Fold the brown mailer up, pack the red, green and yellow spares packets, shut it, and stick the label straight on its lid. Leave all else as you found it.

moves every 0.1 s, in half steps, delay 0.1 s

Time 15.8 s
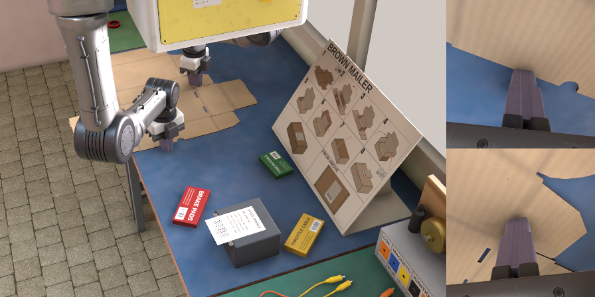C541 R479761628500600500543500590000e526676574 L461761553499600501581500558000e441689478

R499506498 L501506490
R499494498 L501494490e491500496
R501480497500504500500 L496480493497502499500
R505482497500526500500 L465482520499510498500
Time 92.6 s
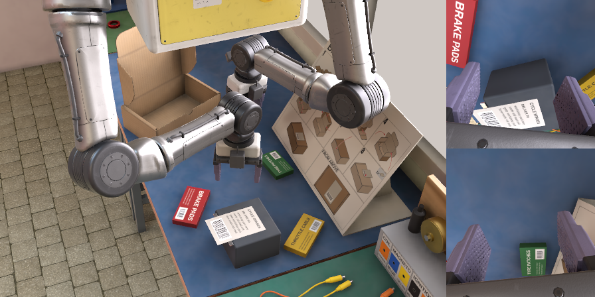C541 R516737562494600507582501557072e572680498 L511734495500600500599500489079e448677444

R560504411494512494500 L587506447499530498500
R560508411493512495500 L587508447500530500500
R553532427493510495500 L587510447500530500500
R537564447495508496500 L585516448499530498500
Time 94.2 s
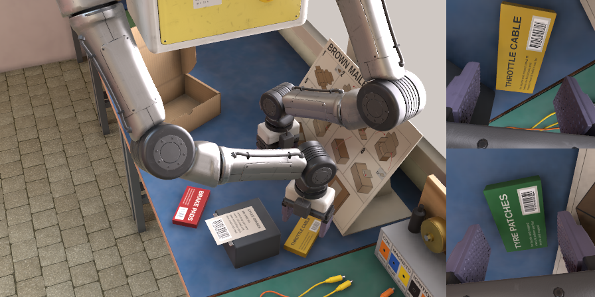C541 R535757535500600500588500548072e581669482 L547749473500600500586500448079e472675453

hold
hold
hold
L500506500
R500498500e501510493 L500514500e498516501
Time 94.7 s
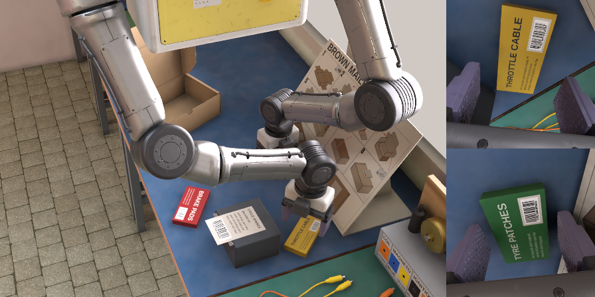C541 R535759535500600500588500548072e581669483 L547749473500600500586500449079e472675454

Re503518489 L500524500e497528499
Re505522488 L499530498e498532497
Re508522489 L500530500e499532498
Re509524491 L500532500e499534498
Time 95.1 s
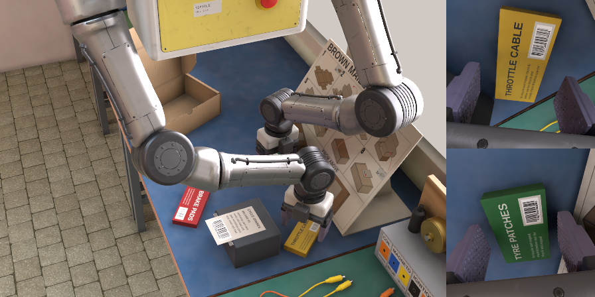C541 R535759535500600500588500548072e581672481 L547754473500600500586500449079e472680454

Re507522492 L500530500e500532500
R500502500e503518494 L500524500e500524500
Re503512496 L500516500e500516500
hold
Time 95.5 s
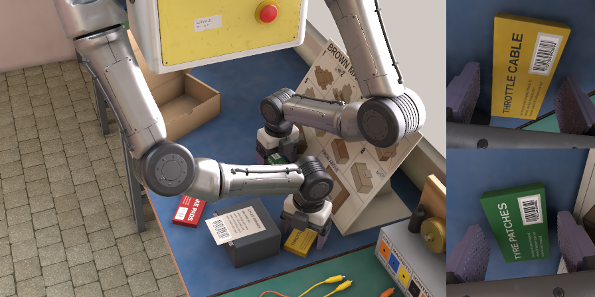C541 R535759535500600500588500548072e583677479 L547760473500600500586500449079e472687453

hold
hold
hold
hold
R500510500498500501500
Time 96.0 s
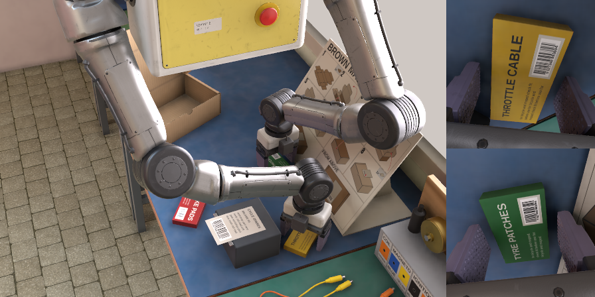C541 R535759535500600500588500548072e583678479 L547761473500600500586500449079e472687453

R499518498
R500512500
hold
hold
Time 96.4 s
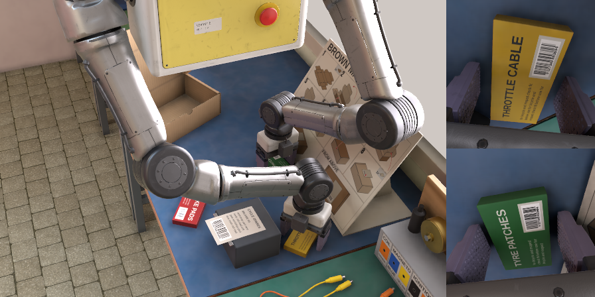C541 R534761535500600500588500548072e583679479 L547761473500600500586500449079e472687453

R502500499500500500497 L500500500500500500497
hold
hold
R500500500500500500497
R500500500500500500497
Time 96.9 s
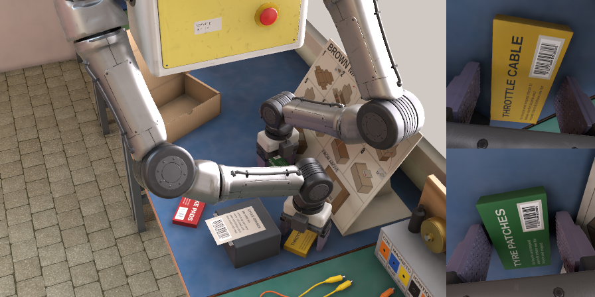C541 R535761535500600500588500548069e583678479 L547761473500600500586500449079e472687453

R500500500500500500497 L500502500500500500497
R500500500500500500497
R500500500500500500497 L501500502500500500497
R500500500500500500497
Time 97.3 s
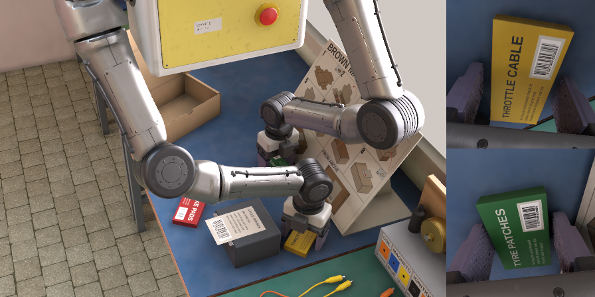C541 R535761535500600500588500548063e583678479 L547761473500600500586500449073e472687454

R500500500500500500497 L500500500500500500497
R500500500500500500497
R500500500500500500497 L500500500500500500497
R500500500500500500497
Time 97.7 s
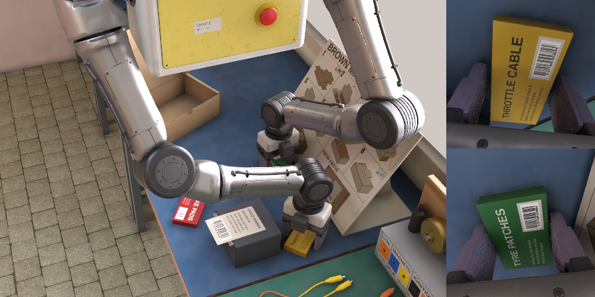C541 R535761535500600500588500548057e583678479 L547761473500600500586500448067e472687454

R500500500500500500497 L500500500500500500497
R500502500500500500497
L500500500500500500497
R500500500500500500497
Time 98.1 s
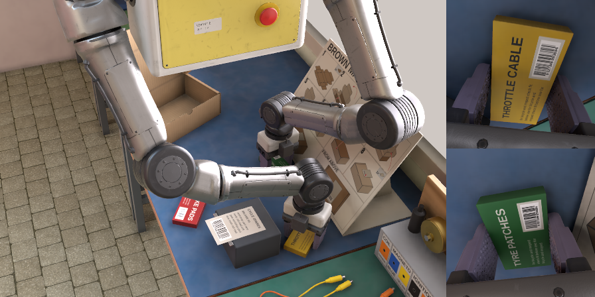C541 R535761535500600500588500548053e583678479 L547761473500600500586500448058e472687454

L500500500500500500497
R500502500500500500497
L500500500500500500497
hold
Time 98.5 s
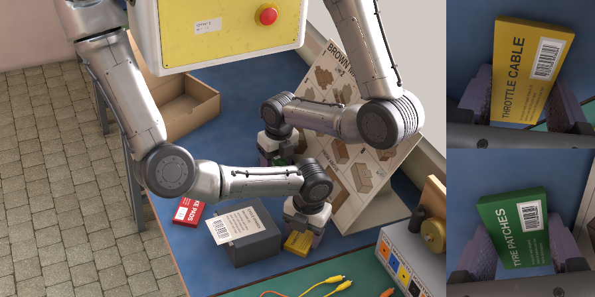C541 R535761535500600500588500548052e583678479 L547761473500600500586500448055e472687454

L500500500500500500497
hold
L500500500500500500497
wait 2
R500496500 L500494500
R500484500e498484501 L500482500e499482498
R500466500e498466501 L500466500e500466500
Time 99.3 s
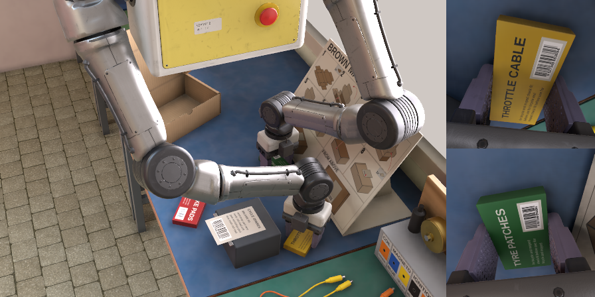C541 R535760535500600500588500548052e583678479 L547760473500600500586500449053e472687453

R500456500e500458500 L502456499e499458498
R500454500e502460499 L500456500e498460497
R500460500e500462500 L499462498e497462499
R500476500e497470504 L500476500e500468504
